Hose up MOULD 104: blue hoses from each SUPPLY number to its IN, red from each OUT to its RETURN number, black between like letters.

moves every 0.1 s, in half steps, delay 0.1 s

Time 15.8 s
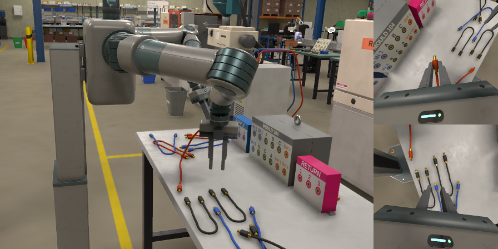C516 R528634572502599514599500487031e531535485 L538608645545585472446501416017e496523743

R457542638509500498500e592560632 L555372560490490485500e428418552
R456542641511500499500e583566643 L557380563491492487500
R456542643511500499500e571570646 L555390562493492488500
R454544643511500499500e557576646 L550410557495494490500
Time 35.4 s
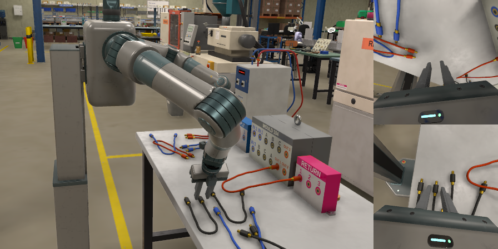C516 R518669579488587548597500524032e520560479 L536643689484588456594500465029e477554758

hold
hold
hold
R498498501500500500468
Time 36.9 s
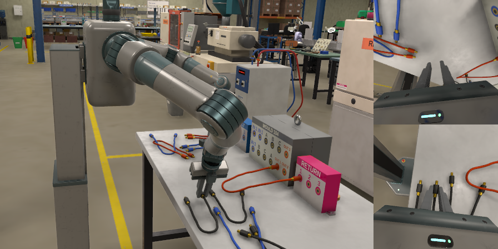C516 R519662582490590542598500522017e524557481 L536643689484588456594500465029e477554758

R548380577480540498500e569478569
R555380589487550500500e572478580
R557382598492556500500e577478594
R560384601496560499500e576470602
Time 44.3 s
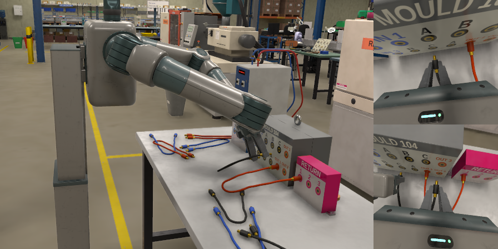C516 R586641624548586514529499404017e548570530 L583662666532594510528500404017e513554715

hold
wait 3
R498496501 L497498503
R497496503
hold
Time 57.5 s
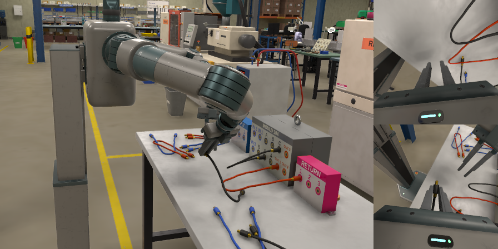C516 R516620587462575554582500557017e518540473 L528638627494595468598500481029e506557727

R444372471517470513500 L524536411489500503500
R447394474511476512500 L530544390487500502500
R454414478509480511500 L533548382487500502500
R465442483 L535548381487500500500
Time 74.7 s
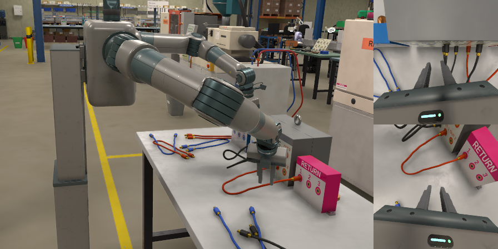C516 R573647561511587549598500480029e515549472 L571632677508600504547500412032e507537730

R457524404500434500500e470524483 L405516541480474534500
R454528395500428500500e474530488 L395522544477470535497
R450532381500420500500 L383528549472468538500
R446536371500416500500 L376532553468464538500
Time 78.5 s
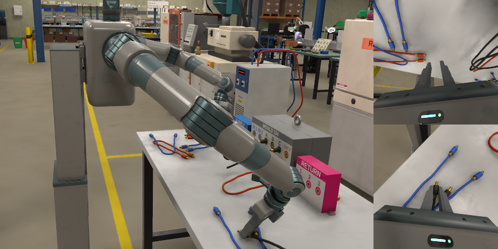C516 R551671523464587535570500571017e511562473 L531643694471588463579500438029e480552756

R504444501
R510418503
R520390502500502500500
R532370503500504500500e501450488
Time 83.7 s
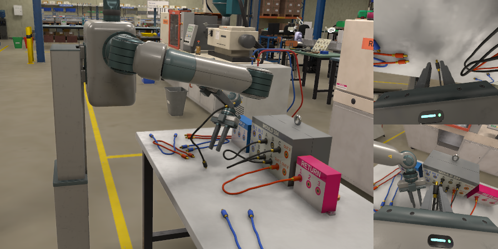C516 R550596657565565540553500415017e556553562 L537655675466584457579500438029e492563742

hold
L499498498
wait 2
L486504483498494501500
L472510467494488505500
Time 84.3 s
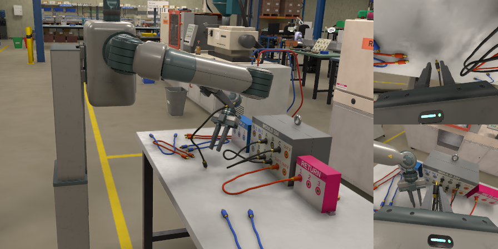C516 R550596657565565540553500415017e556553562 L537655675466584457579500438029e492563742

L454522445492480506500
L445532432490476505500e474534509
L448542430491478503500e481538501
L459546442493486502500
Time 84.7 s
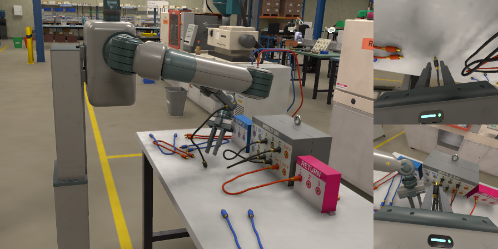C516 R550596657565565540553500415017e556553562 L530659665469581449585500448029e487568744

L471542456
L482534470
L491520483
hold
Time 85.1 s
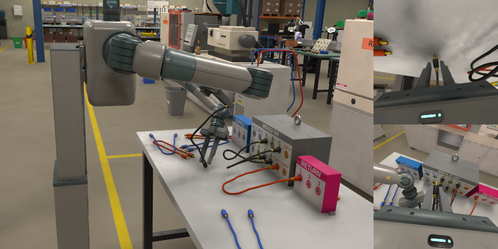C516 R550596657565565540553500415017e556553562 L525667658470579446587500451029e487573742

hold
hold
L497498497500500500471
hold
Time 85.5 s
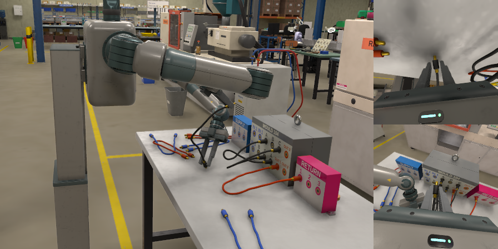C516 R550596657565565540553500415017e556553562 L525667658471579446587499451023e487573742

L499498498
hold
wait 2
R503498490 L498484499
R508500481499502502500 L498466499502502499500
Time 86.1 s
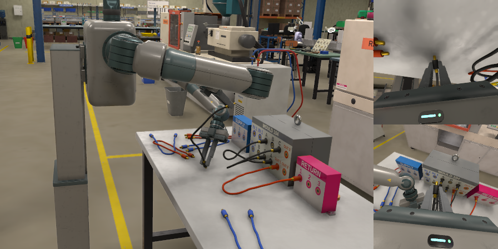C516 R551596657565565540553500415017e556553561 L525667658470579446587500451017e487573742

R517502472499502504500 L502434509510508495500
R522504463498504506500 L506408523518518489500
R531506453498506506500 L514388544531528480500
R535510444496508505500e498492435 L526380562540538472500e537372509
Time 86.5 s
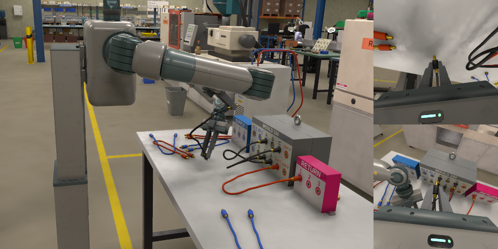C516 R554597651564567538551500414017e556553554 L526653662472585456583499444017e489561746

R545516438496510507500e496492428 L544384569546544464500e540366497
R551524434495510509500e494494423 L563398571548548458500e541374483
R556534437495512511500e491504424 L590422556545550453500e545400467
R556544444495512511500e490510436 L612450537543552448500e547426453
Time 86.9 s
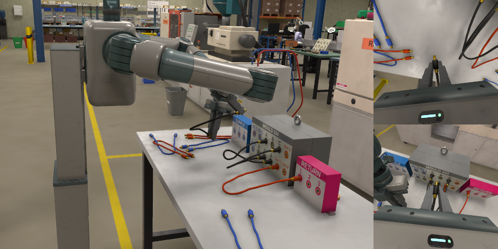C516 R564602640562572532545501411017e555552542 L538634674490599491561499421017e495539744

R556556452495512511500e488514455 L628486519539552445500
R555564462495514511500 L633522508533550443500
R552572472495514511500 L625560508526544447500
R547578483495514511500 L610588510517536455500
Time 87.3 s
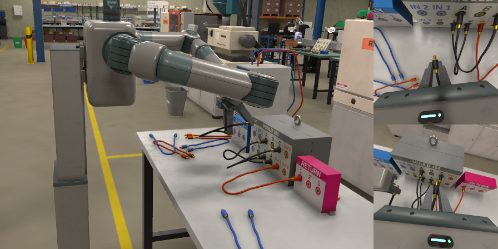C516 R573612634560576525538501408017e553555535 L558637676518598508539500408017e503536735

R540576491495512511500 L590608514509524469500
R535568496497510510500e495524509 L575612516505514483500
R528558498498508508500e497518510 L562598516
R524548497498506506500e497516510 L550574515
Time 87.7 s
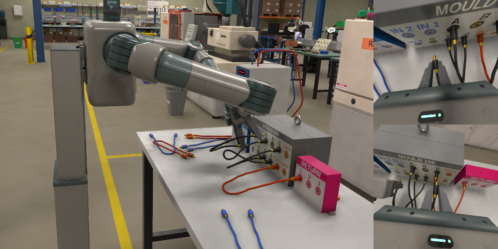C516 R580625633557580519532500405017e552560536 L573655678531595510529500404017e506548729

R515538498498506506500 L535546510
R511526499 L521524506
R504514501 L509508505
R502504501
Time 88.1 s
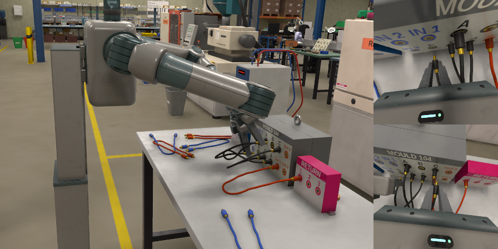C516 R583631632555582517529500404017e552563537 L579661680532594510529500404017e507553726

hold
R498498499
hold
R496498499499500502500
hold
L498498499501500498500
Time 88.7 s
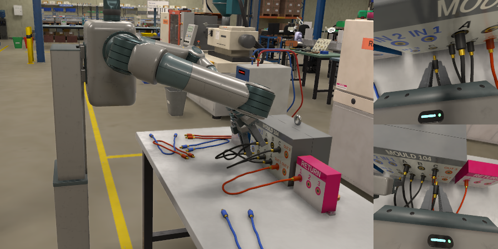C516 R583631632555582517529500404017e552563537 L579661680532594510529500404017e507553726

hold
hold
hold
hold
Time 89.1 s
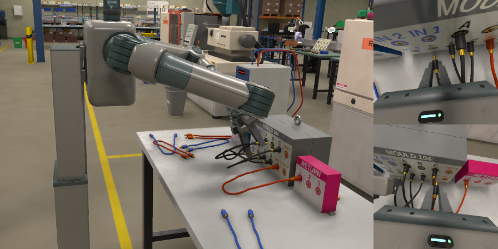C516 R583631633555582517529500404017e552563537 L578661680532594510529500404017e507553726

hold
R498498501 L496498501
hold
hold
R496496501 L498498501
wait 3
R498498499 L511498505501500498500
L524498509501500496500
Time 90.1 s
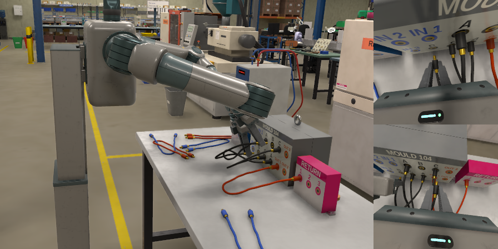C516 R583631633555582517529500404017e552563538 L579662680533594510529500404017e507553726

L529498509
L525498507501500496500
L521498506
L519498508
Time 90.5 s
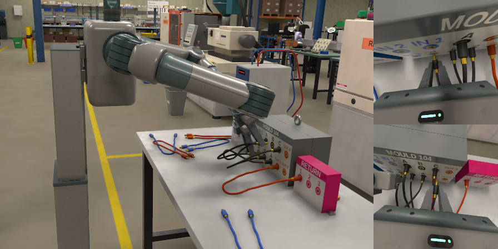C516 R583631633555582517529500404017e552563538 L584662682534593510529500404017e508554725

L524498509
L530496511
L540498514
L547498516
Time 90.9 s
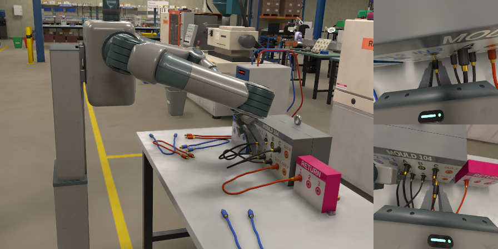C516 R583631633555582517529500404017e552563538 L587662683533594510529500404017e509554723

L547498516
hold
L524498509
L508498507
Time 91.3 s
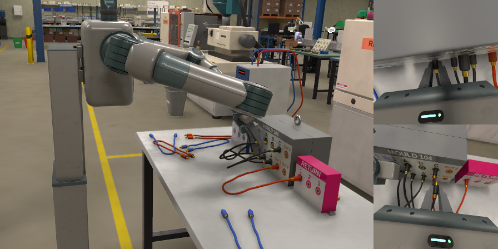C516 R582631633555582517529500404017e552563538 L588662683531595510529500404017e509555721

L499498502
L492498500
L492498500
L492498498
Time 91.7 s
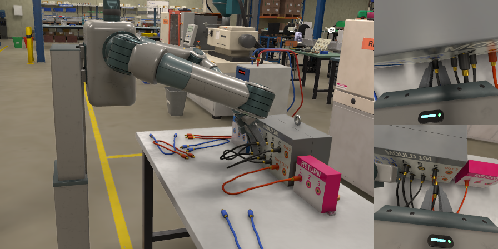C516 R584632633555582517529501404017e552563538 L588662683534594510529500404017e509554723

hold
hold
hold
hold
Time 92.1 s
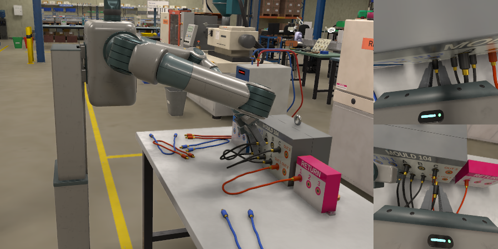C516 R583631633555582517529500404017e552563538 L588662683534593510529500404017e509554723

L496498499500500500515
L498496499
R496496499498498499500 L499488502
R498498499 L500474500
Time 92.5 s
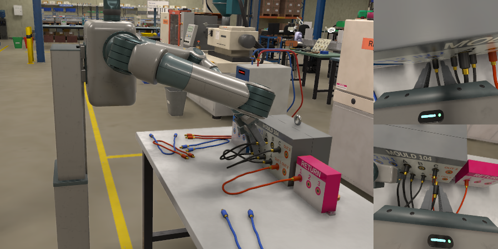C516 R583631633555582517529500404017e552563538 L588661683534594510529500404032e508554723

L492454498
R498498499500500500500 L485432495e499452516
L475412493
L467400492
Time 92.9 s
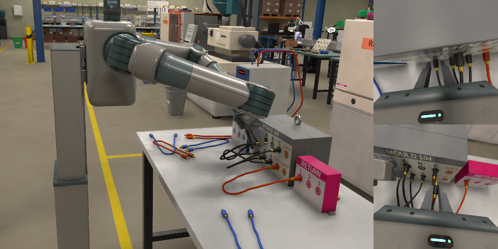C516 R583631633555582517529500404017e552563538 L586651683534593510529500404032e508547726

L459400496
R497498503 L454408507
R497498516 L445428532
R496500534 L435452558
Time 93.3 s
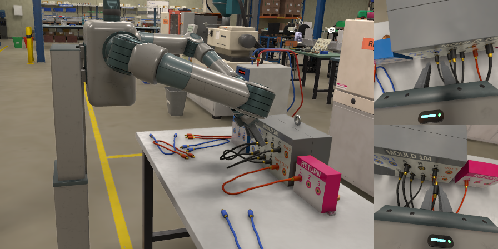C516 R583631633555582517529500404017e552563539 L579636683535593510529500404032e504536734

R494502561 L426474582
R495510582 L425488592
R500524584 L436496581
R507538569e495524572 L453500559e455492545
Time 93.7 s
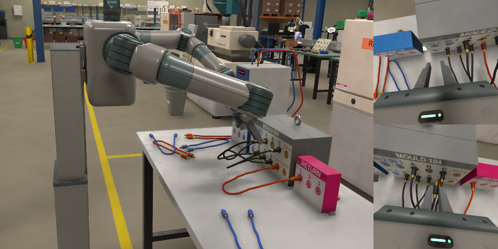C516 R583633645555582516529500404017e553565550 L567632698534593510529500404032e492532748

R516544546e493522550 L474498532
R522540525e494518534
R520526510e497512518
R513512504
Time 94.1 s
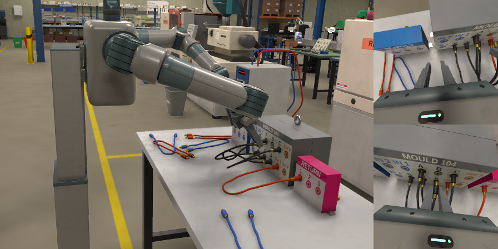C516 R586640652555582516529499404017e552569557 L564632702534593510529500404032e489531751

R508502502
hold
R498498499
hold
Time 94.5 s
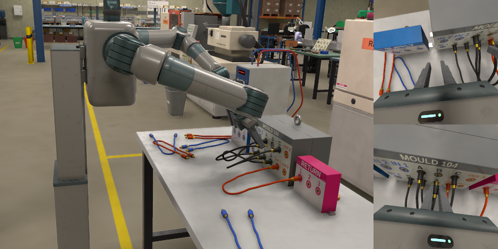C516 R587641653555582517529500404017e552569558 L564632702534593510529500404032e489531751

hold
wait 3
R499498496 L499498498
hold
hold
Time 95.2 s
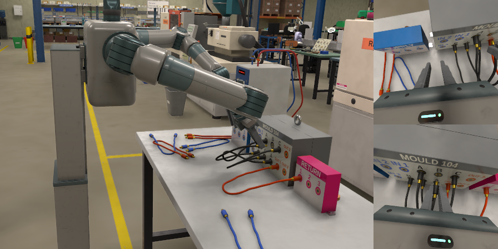C516 R588641652555582516529500404017e552569558 L564633702534593510529500404032e489531751

hold
R497498497
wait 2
R514498502
R527498506
R531496507
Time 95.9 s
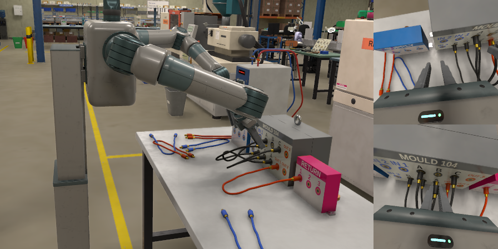C516 R590641653555582516529500404017e552569558 L564632702534593510529500404032e489531751

R527496508
R521496506
R517496505
hold
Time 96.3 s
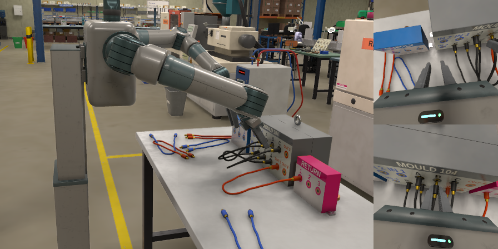C516 R594641654555582516529500404017e552568560 L564633702534593510529500404032e489531751

hold
hold
R514498502
R527498506
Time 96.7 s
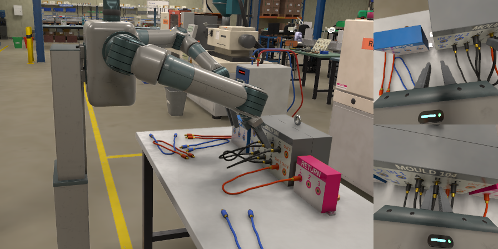C516 R595641654555582516529500404017e552568560 L564632702534593510529500404032e489531751

R539498509
R547498512
R547498512
R543500511504500495500
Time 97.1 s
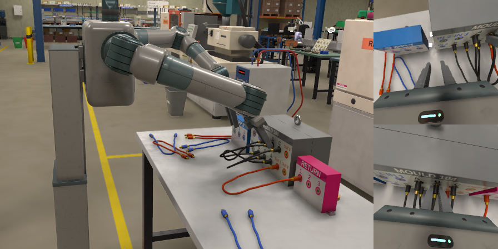C516 R597641655553583516529499404017e552568562 L563632702534593510529500404032e489531751

R526498505
R510498501e501498496
R499498498
R493498496
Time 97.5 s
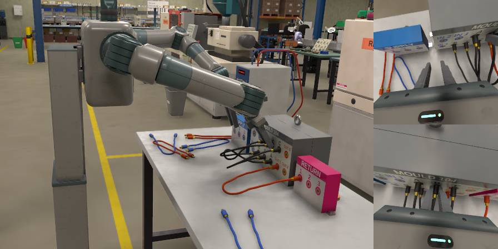C516 R597641655553583516529500404017e552567562 L564632702534593510529500404032e489532750

R491498495
R492498498501500498500
hold
L495496496500500500500
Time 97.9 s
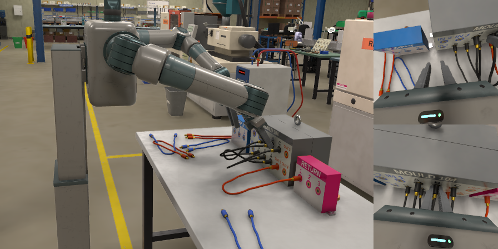C516 R597641655555582517529500404017e552568561 L564633702534594510529500404032e489531751

hold
hold
R495498496500500500515 L492500506500490500500
R497496497 L482506518501476498500
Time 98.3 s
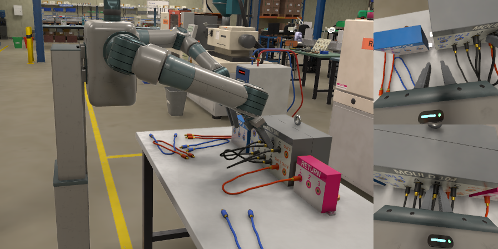C516 R597641655555582516529500404029e552568561 L564633702534594510530500405032e489531751

R499486498 L466512536501454498500
R497474497 L456520550501436496500
R481458488499492502500 L448524562503422497500
R457450475499480504500 L443528567505416497500
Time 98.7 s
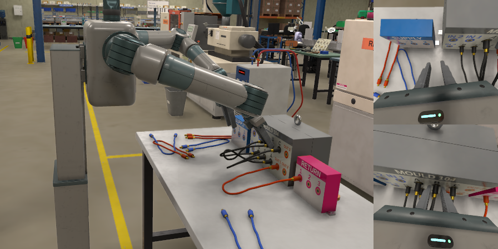C516 R596638655555582517529500404032e553566559 L557636710530593521560499420032e487535753

R426456453498460508500 L442526570505412497500e495530503
R399472433495440511500 L440526570506410495500e498530499
R379490416492424514500e496456365 L440526570507410498500
R366506408489414516500e488454363 L438528567507410498500
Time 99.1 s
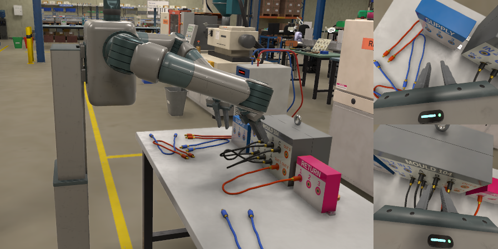C516 R584632647546584528552500414032e553560541 L549640721518592535589500455032e485540754

R361516407485410514500e483454374 L440526570506410500500
R361524407483408514500e481456396 L439526572506410500500
R360528409482408511500e481458415 L439528574506410500500
R360530409483408509500e483460432 L439528572506410500500
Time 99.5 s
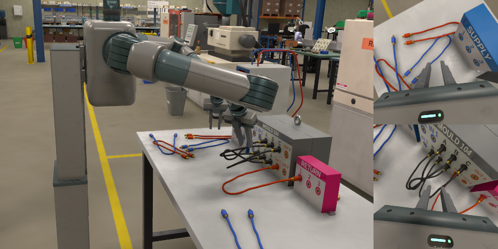C516 R558636629519590538591499458032e550552522 L537646735494590542599500515032e483545755

R364528410481412507500e486464448 L439526572506410502500
R373528414482418505500e491470466 L439526572506410502500
R398522430484432504500 L439526572503410503500
R425516451489450503500 L439528572503412503500
